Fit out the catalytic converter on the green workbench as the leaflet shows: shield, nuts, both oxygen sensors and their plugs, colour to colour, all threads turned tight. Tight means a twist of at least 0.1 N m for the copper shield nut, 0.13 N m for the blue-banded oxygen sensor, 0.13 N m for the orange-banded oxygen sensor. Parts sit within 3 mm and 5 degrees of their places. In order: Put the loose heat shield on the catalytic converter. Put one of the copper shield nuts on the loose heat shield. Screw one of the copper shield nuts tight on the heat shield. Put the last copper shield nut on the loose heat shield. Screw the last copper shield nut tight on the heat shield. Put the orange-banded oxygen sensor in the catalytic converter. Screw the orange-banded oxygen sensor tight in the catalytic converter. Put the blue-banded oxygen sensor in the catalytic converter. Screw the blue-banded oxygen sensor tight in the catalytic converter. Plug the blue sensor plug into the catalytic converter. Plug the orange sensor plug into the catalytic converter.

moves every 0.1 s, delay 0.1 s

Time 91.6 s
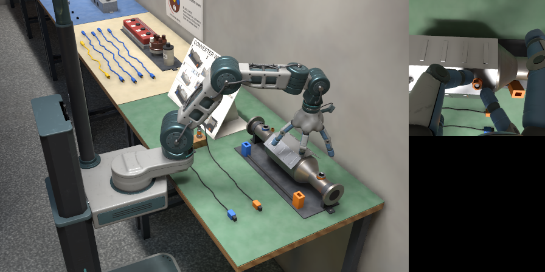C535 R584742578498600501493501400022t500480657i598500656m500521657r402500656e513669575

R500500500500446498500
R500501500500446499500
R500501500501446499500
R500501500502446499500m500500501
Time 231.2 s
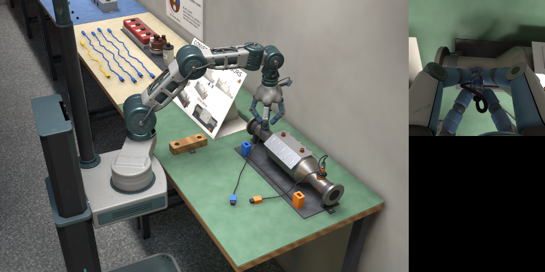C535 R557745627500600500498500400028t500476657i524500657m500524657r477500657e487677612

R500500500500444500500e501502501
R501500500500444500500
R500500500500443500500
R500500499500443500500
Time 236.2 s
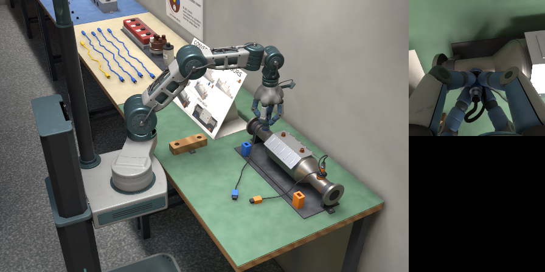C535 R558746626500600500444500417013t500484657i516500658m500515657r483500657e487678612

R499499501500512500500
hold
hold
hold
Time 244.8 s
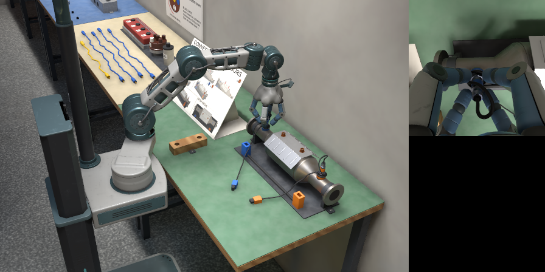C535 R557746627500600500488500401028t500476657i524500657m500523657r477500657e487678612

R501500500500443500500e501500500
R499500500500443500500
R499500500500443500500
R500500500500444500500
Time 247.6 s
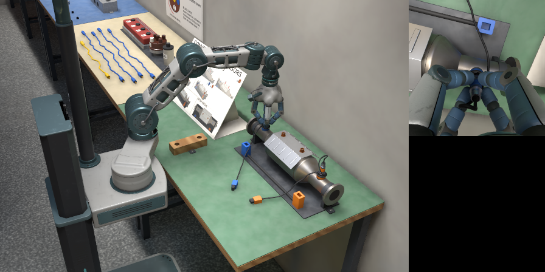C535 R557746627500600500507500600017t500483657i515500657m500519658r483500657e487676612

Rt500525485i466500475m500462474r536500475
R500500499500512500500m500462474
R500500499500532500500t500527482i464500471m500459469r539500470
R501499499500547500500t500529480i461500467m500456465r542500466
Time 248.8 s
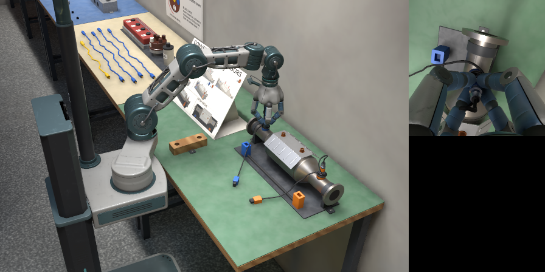C535 R558746627500600500597500477012t500485657i513500656m500516657r484500657e487677612

R498499499501554500500e499504499
R498499499500554500500
R498499499500553500500
R498499500500553500500
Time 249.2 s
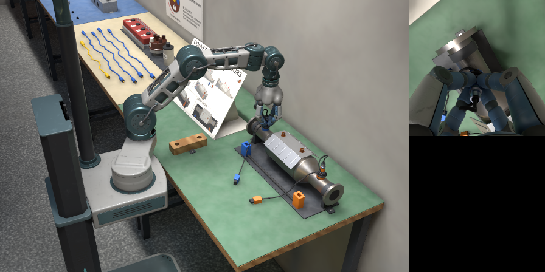C535 R558746627500600500553500415012t500485657i513500656m500516657r484500657e487678612

R498499500500554500500
R498499500500554500500
R498499500501553500500
R498498501501553500500e500503499
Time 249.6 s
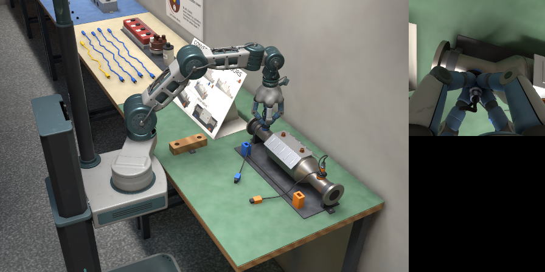C535 R558746626500600500479500402012t500485657i513500656m500516657r484500657e487677612

R498498501500553500500
R498499501500542500500
R498498501500523500500
hold
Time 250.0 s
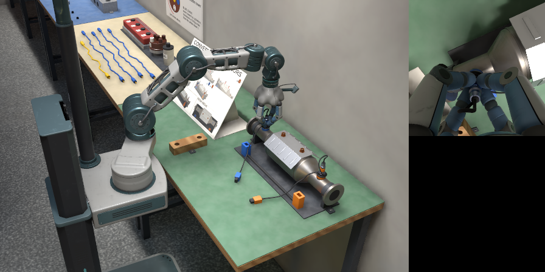C535 R558746626500600500431500427011t500484657i513500656m500513656r484500657e487678612

hold
Ri461500466m500460465r543500464
Rt500522486i470500477m500469477r533500476
Rt500506495i492500493m500491493r511500492
Rt500493500i509500501m500509501r494500500
Rt500492501i512500502m500512502r491500501
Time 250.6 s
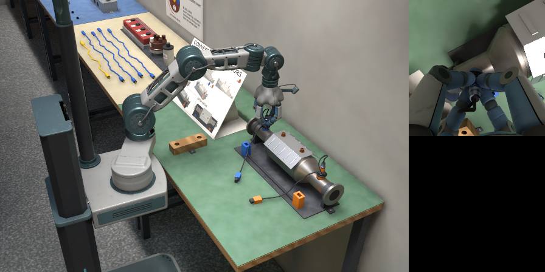C535 R557746626500600500430500428013t500482656i514500655m500514656r484500657e487678612

Rt500492502i513500503m500512502r490500502
Rt500496501i508500502m500508501r493500501
Rt500499500i502500500m500502500r498500500
Rt500495500i505500500m500505500r495500500
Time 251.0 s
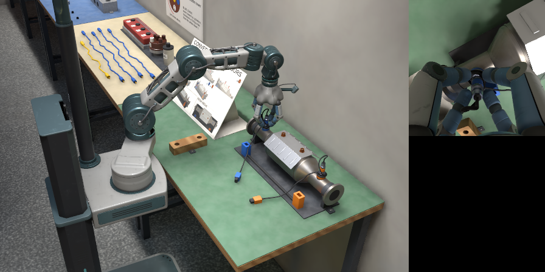C535 R557746627500600500430500429034t500475658i526500658m500527658r474500658e487678612

R500497500t500486500i513500500m500512500r486500500
R500493500
R500487500i510500500
R500483500
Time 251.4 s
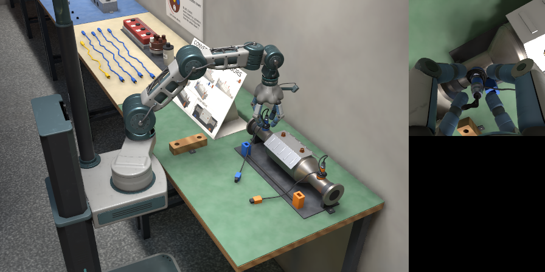C535 R557744627500600500430500429056t500462658i537500658m500537658r463500658e487677612

R500478500
R501474500e503501501
R501475499e503506503
R500480500e503504501
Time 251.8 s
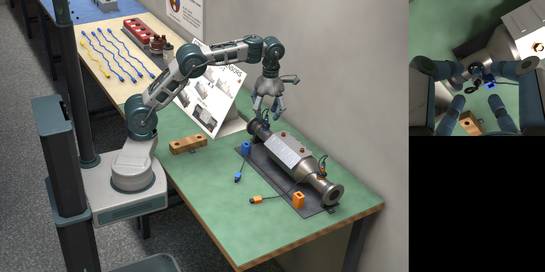C535 R558734627500600500429500429059t500461658i540500658m500539658r460500658e487677612

R499485500e503500500
R500491499
R500495500
hold
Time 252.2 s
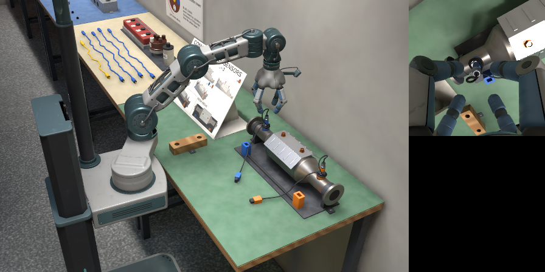C535 R557728626500600500430500429059t500461658i540500658m500539658r460500658e488677612

hold
hold
Rt500497501i504500501m500503500r496500501
Rt500484504i519500503m500516503r481500503
Rt500468504i553500499m500535504r447500499
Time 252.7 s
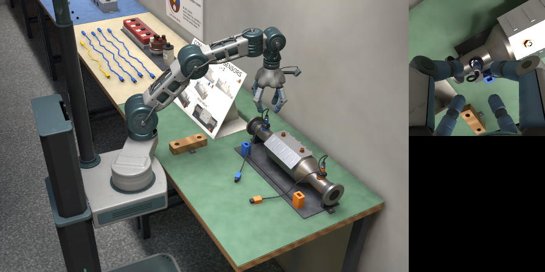C535 R557728627500600500430500429067t500456659i544500659m500543659r456500659e488677612

Rt500457500i567500489m500546500r433500489
Rt500462496i559500483m500541496r441500483
Rt500476495
Rt500489497i518500489m500512497r482500488
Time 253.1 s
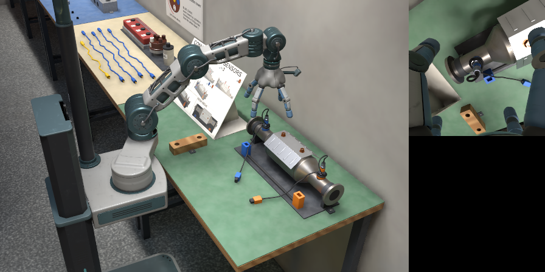C535 R557728627500600500430500429160t500410658i611500648m500589659r389500648e488677612

Ri510500493r491500493
Ri508500494r493500495
Ri506500495r496500498
Rr497500498e500491498
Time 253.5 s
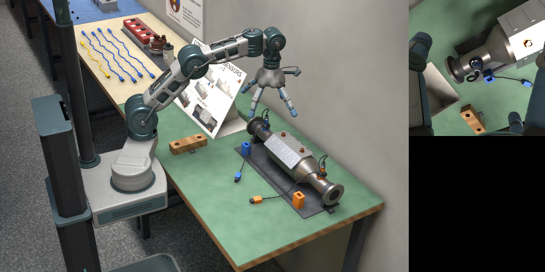C535 R557728627500600500430500429160t500406657i622500640m500594658r379500640e488677612

Rr497500498e498488497
hold
hold
hold
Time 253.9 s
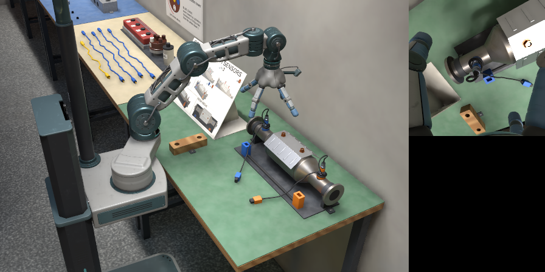C535 R557728627500600500430500429160t500406657i624500638m500594658r376500639e488674611

hold
hold
hold
R500500500500499500500
R501500500500496500500
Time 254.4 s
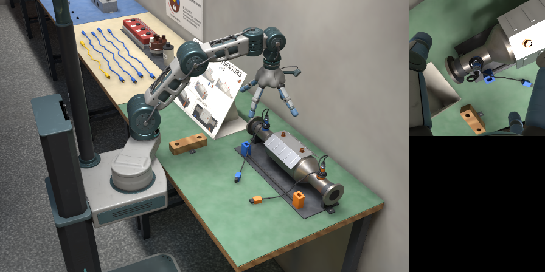C535 R557728627500600500430500429160t500406657i624500638m500594658r376500638e488674611

R501499500500493500500
R501498500500490500500
R501498500500487500500
R501498500500484500500
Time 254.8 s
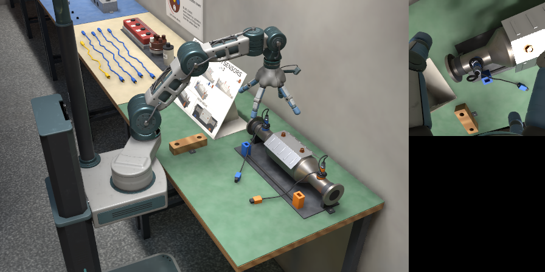C535 R558728627500600500441500419160t500406657i624500638m500594658r376500638e488674611

R501498500500482500500
R501497500500479500500
R501497500500476500500
R501497499500473500500e500483493
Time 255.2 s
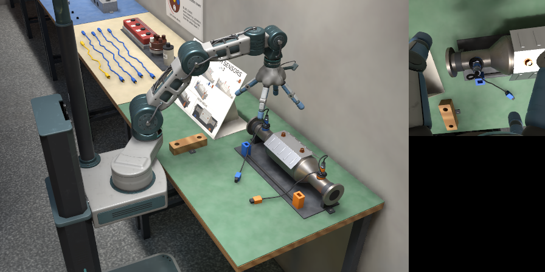C535 R558726627500600500468500405160t500406657i624500638m500594658r376500638e489673610

R500497499500471500500
R500497497500469500500e500489492
R499497497500466500500e501492492
R500497496500464500500e501492491
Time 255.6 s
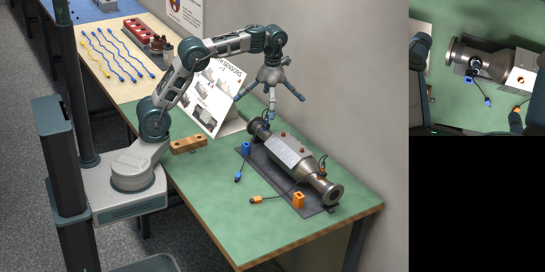C535 R558725626500600500513500401160t500406657i624500638m500594658r376500638e489667607

R500497495500463500500e501492490
R499498495499461500500e500491490
R498498493499459500500e500491488
R497498492500457500500e499493487
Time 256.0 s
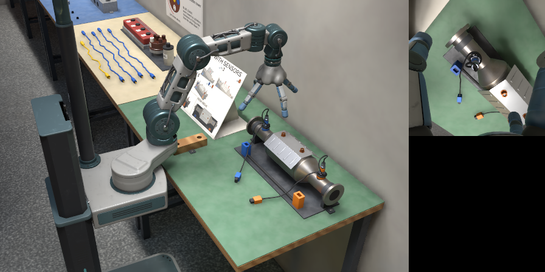C535 R558724624500600499565499424160t500406657i624500638m500594658r376500638e489664603

R496497491500456501500e499494486
R495498491500455501500e499494484
R495499489500455500500e498494482
R494499487500454500500e496494481
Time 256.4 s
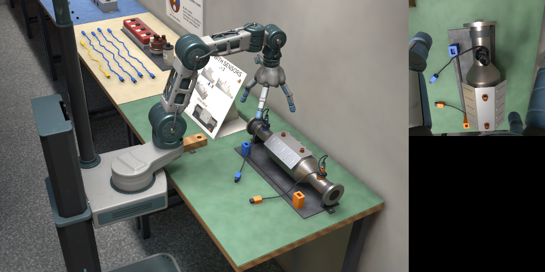C535 R556724620500600500598499479160t500406657i624500638m500594658r376500638e488661596

R493499486500453501500e496494481
R492500486500453501500e496495480
R491501485500453501500e494496478
R490501484500453500500e493497478
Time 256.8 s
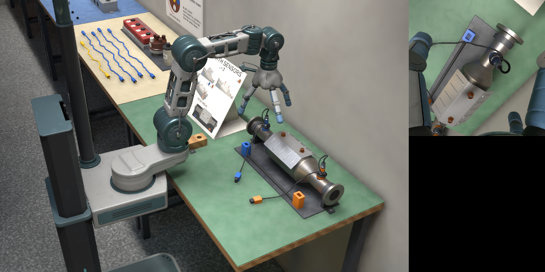C535 R553724614500600500588500547160t500406657i624500638m500594658r376500638e485659587

R490502483500453500500e493497477
R489503482500454501500e493497477
R488503482499455501500e492497477
R487503482499456500500e491498476
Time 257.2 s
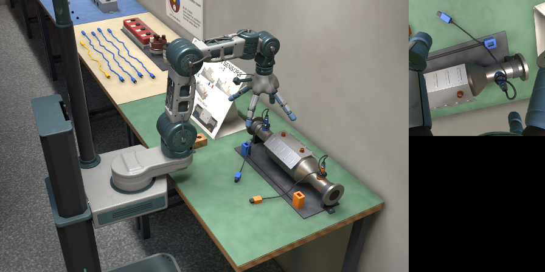C535 R548725607500600500539500592160t500406657i624500638m500594658r376500638e482658578

R486503482500457500500e490499476
R486504481500458501500e490500477
R486504482500459501500e490500478
R486504483500461501500e490500478
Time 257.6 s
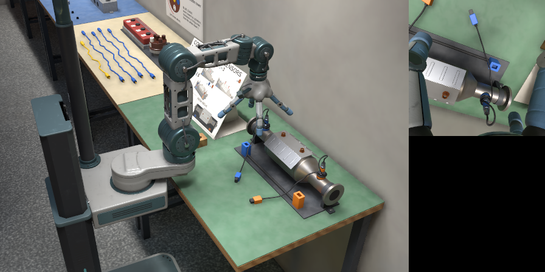C535 R542727599500600500478500598160t500406657i624500638m500594658r376500638e477657568

R486504483500463500500e490500479
R487505483500465500500e490501479
R487505484500467501500e491501481
R488504485500469501500e491501482
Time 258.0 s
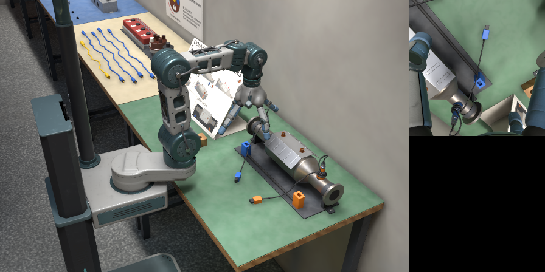C535 R536729592500600500432500573160t500406657i624500638m500594658r376500638e472658559

R488504487500472500500e491501483
R488504488500475500500
R490504488500477500500
R491504490500479500500
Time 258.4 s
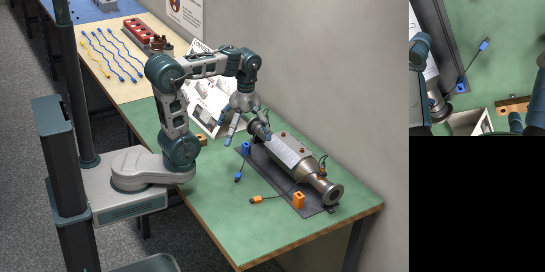C535 R531730587500600500409500542160t500406657i624500638m500594658r376500638e468658552

R492503491500482500500
R493502493499486500500
R495502494499489500500
R496502496500491501500
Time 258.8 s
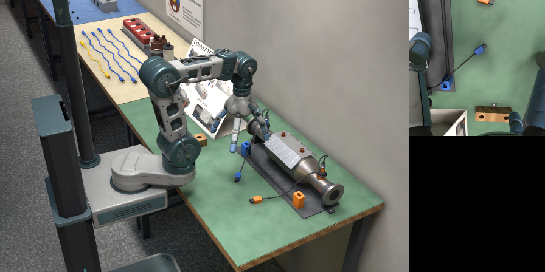C535 R528731584501600500402501521160t500406657i624500638m500594658r376500638e466659548

R497501497500494501500
hold
hold
R500500500500500500500
hold
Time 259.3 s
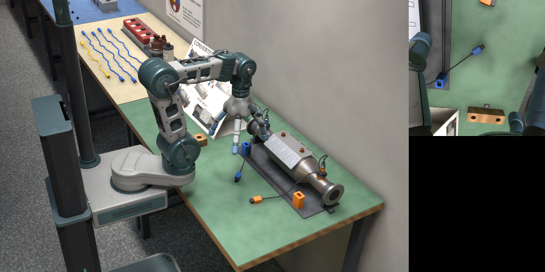C535 R528732583500600500401500515160t500406657i624500638m500594658r376500638e466659548

hold
R500501500t500503500m500496500
R500503500t500513500m500488500
R500505500
R501506500500499500500t500512500m500489500
R501508500t500512500m500490499
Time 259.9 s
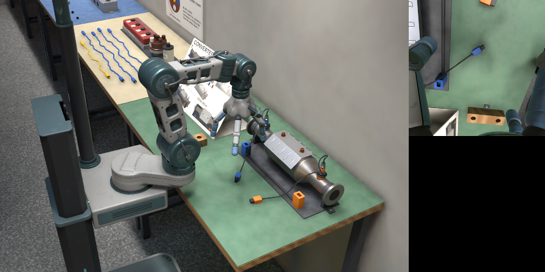C535 R528733583500600500401500515145t500419657i624500638m500583658r376500638e466659548

R500509500500499500500t500512500m500489500
R500510500t500512500m500489500
R501510500500499500500t500512500m500489500
R501510500500498500500t500512500m500489500
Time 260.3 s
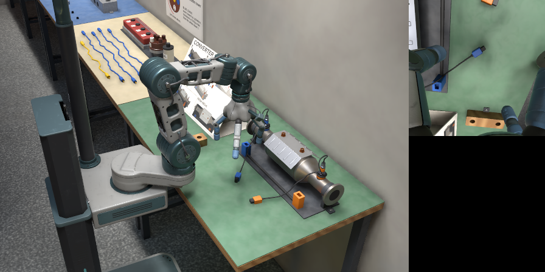C535 R528737583500600500401500514119t500433657i624500638m500571658r376500638e467658548

R501510500t500512500m500489500
R501510500500499499500t500512500m500489500
R500510500t500512500m500489500
R500510500501499500500t500512500m500488500
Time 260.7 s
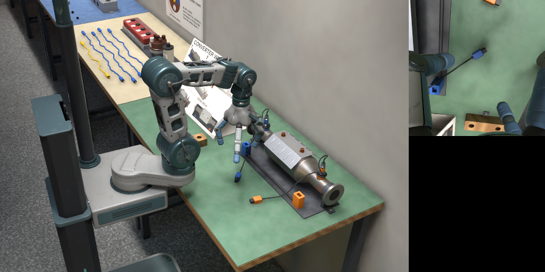C535 R528742583500600500401500512092t500448658i624500638m500558658r376500638e468658549

R501510500t500512500m500488500
R501510500500499500500t500512500m500488500
R501510500t500512500m500487500
R501510500500498499500t500511500m500487500
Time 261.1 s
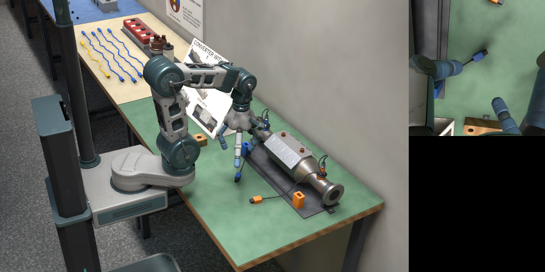C535 R529746583500600500401500510064t500462658i624500638m500545658r376500638e470658549

R501510499t500505500m500487500
R500509500500499500500t500504499m500494499
R501509501500499500500t500515494i498500502m500479492r502500502
R501510500t500505498i499500500m500492497r501500500
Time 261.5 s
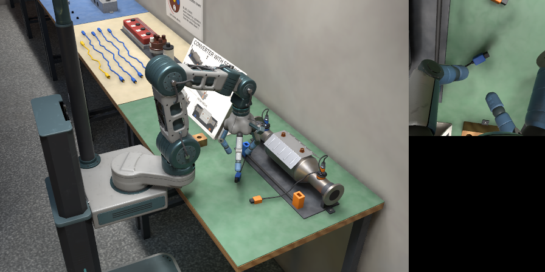C535 R529750583500600500400500508042t500471657i624500638m500532657r376500638e471658550

R500511500500499500500t500512495i497500502m500479491r503500502
R500510500500499500500t500497502i501500499m500501502r499500499
R501510500t500493503m500508504
R501510500500499500500m500512506
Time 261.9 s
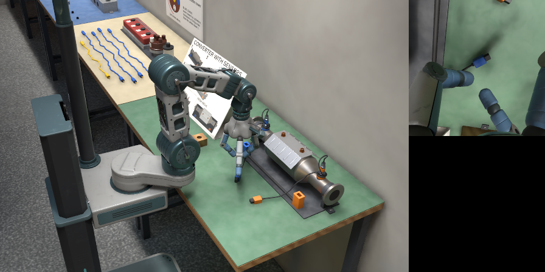C535 R529754583500600500400500507019t500480654i622500640m500518653r378500640e473657551

R501510500
R500510500500498500500
R500510500
R501509500
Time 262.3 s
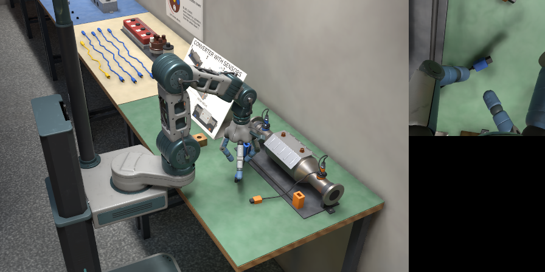C535 R529759583500600500400500505037t500472657i624500638m500528657r376500638e476657553

R501509500500499499500
R500509500
R500507500e506500498
R501505500e506500496
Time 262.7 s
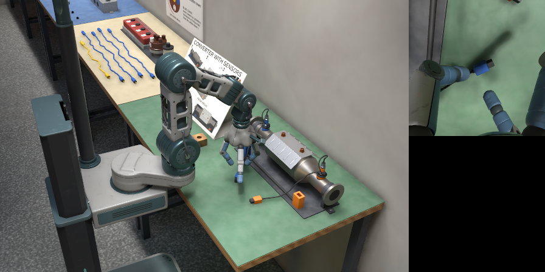C535 R530763583500600500400500504037t500472657i624500638m500528657r376500638e478657553

R501503500
hold
hold
hold
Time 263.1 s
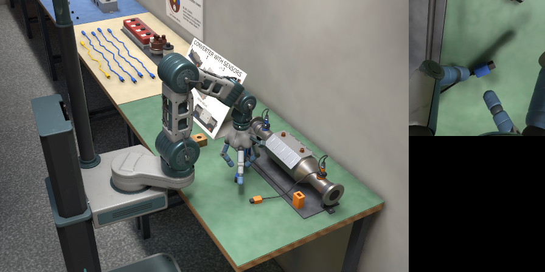C535 R530764583500600500400500504037t500472657i624500638m500528657r376500638e479657553

R499505499m500499500
R499510500t500502499i498500502m500495498r502500502
R500516500501501500500t500503500i500500499m500498500r500500499e513502501
R500520500i499500501m500496499r501500501e516503500
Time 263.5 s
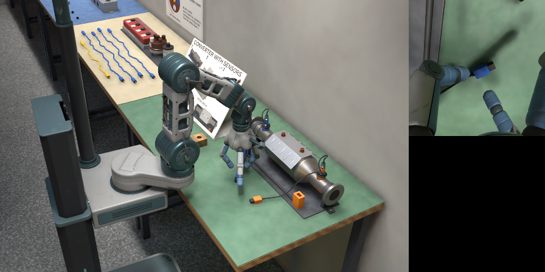C535 R530767583500600500400500504034t500473657i623500639m500526657r377500639e482658553

R500520499500501500500t500503499i495500504m500494498r505500504e515504502
R500516500t500501500i501500500m500499500r499500500
R500511500t500500501m500502501
R500507499t500499501
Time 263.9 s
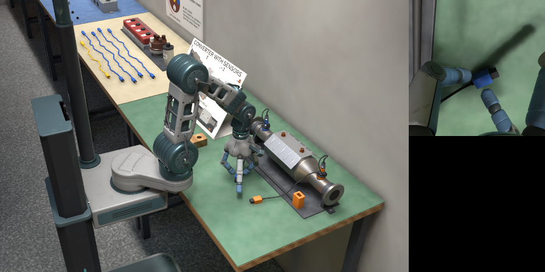C535 R530774583500600500400500505028t500476656i622500640m500522656r378500640e487659555

R500504500
hold
hold
Rt500505500m500496500
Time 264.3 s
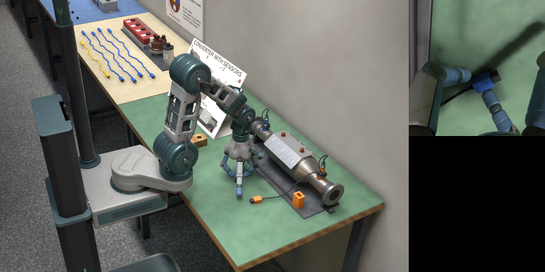C535 R530776583500600500400500505031t500475657i624500638m500525657r376500638e488659555

hold
Rm500495500
Rt500505500m500495500
Rt500505500m500496500
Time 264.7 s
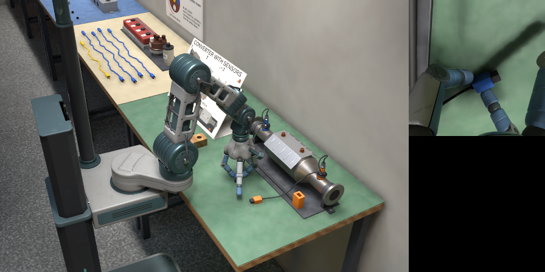C535 R530776583500600500400500505021t500480657i624500638m500520657r376500638e488659555

Rt500505500m500495500
Rm500495500
Rt500502499m500496498
Rt500505497i496500503m500492496r504500503
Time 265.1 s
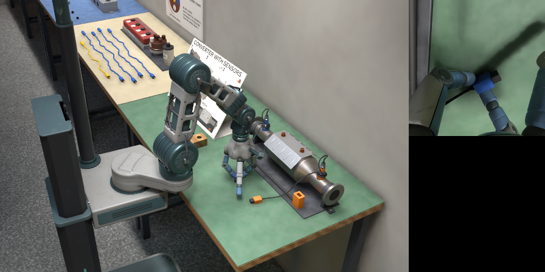C535 R530776583500600500400500505016t500483658i624500638m500518658r376500638e487659555

Ri493500506r507500506
Rt500506497m500491496
Rt500506498i493500505r507500505
Ri493500505r507500505
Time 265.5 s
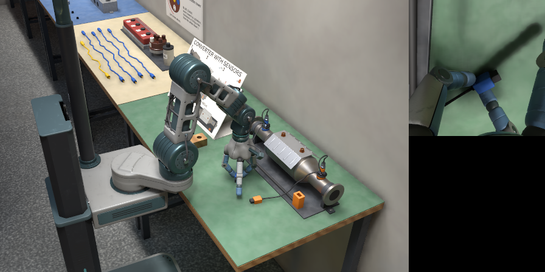C535 R530776583500600500400500505015t500484657i617500644m500518657r383500644e488659555

Ri493500505r507500505
Ri493500505r507500505
Ri493500505r507500505
R500499500t500508496i493500504m500486494r507500504
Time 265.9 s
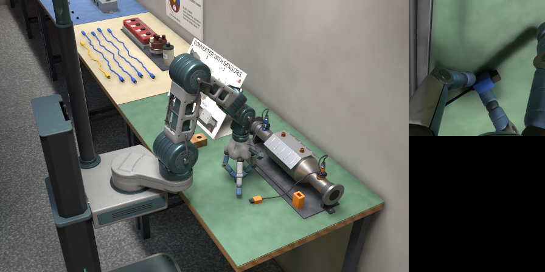C535 R530776583500600500400500505014t500484658i609500650m500518658r391500650e488659555

R500497500t500512494i494500503m500481490r506500503
R500494500502499500500i495500503r505500503
R501492500504498500500i494500503r506500503
R502490501507496500500t500512494i495500503m500481490r505500503
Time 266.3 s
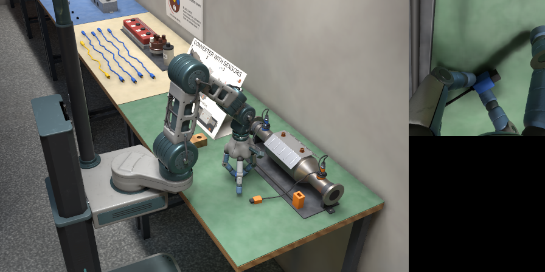C535 R530774583500600503400500504013t500485657i602500654m500517657r398500654e486659553

R504487502511495500500i496500502r504500502
R505485503515493500500
R506485504517493500500
R507484506519494500500
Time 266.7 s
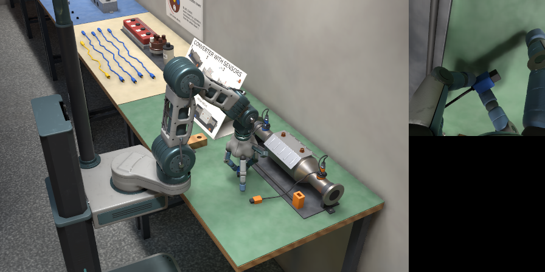C535 R532768585500598522400501495013t500485657i599500655m500517657r401500655e483658546

R508482508519496500500
R508479511518502501500
R508476516517509501500
R508475519513516501500
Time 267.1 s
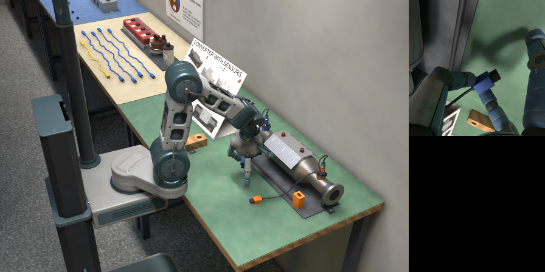C535 R535759591501589546400502498013t500485657i598500655m500517657r401500655e483659541

R507475521509523501500
R506478521505528501500
R504482520502532501500e468498499
R502486517500534501500e470500495
